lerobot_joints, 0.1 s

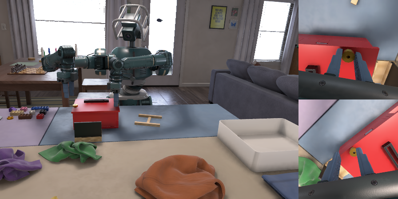R joints 90 63 -72 95 -88 109 148, 459 -362 174, -1 0 -100, -90 43 1, 33. L joints 102 -11 -97 63 -75 87 154, 455 -128 122, 1 0 -100, 99 -15 1, 26. Torso joints 265. Base. Camera 1606 -183 507, -94 19 -30, 18 98 4
{"right_j1.pos": 90.1, "right_j2.pos": 62.8, "right_j3.pos": -71.6, "right_j4.pos": 94.6, "right_j5.pos": -88.1, "right_j6.pos": 108.8, "right_j7.pos": 147.7, "right_grip.pos": 30, "left_j1.pos": 102.1, "left_j2.pos": -10.6, "left_j3.pos": -97.5, "left_j4.pos": 63.2, "left_j5.pos": -75.5, "left_j6.pos": 86.7, "left_j7.pos": 154.0, "left_grip.pos": 23, "t1.pos": 265.1, "forward.pos": 0.0, "left.pos": 0.0, "turn_left.pos": 0.0}

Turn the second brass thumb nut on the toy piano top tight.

{"right_j1.pos": 90.1, "right_j2.pos": 62.8, "right_j3.pos": -71.6, "right_j4.pos": 94.6, "right_j5.pos": -88.1, "right_j6.pos": 108.8, "right_j7.pos": 147.7, "right_grip.pos": 30, "left_j1.pos": 101.1, "left_j2.pos": -10.9, "left_j3.pos": -96.0, "left_j4.pos": 62.5, "left_j5.pos": -77.0, "left_j6.pos": 88.2, "left_j7.pos": 126.0, "left_grip.pos": 0, "t1.pos": 265.1, "forward.pos": 0.0, "left.pos": -0.1, "turn_left.pos": 0.0}
